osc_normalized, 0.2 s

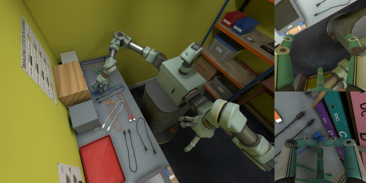R 553 -308 863, 54 -3 -84, 38 -89 27, 19, tips 0 -17 133, 15 8 132, -15 9 133. L 270 335 1126, 0 0 -100, 0 -100 0, 142, tips 0 82 147, 71 -41 147, -71 -41 147. Base. Camera 630 326 1714, -34 -45 -82, -86 50 9

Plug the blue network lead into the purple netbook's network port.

[0.002, -0.004, -0.001, 0.000, 0.000, 0.000, 0.74, 0.000, 0.000, 0.000, 0.000, 0.000, 0.000, 0.000, 0.000, 0.000, 0.000, 0.000, 0.000, 0.000, 0.000, 0.000, -1.00, 0.000, 0.000, 0.000, 0.000, 0.000, 0.000, 0.000, 0.000, 0.000, 0.000, 0.000, 0.000]
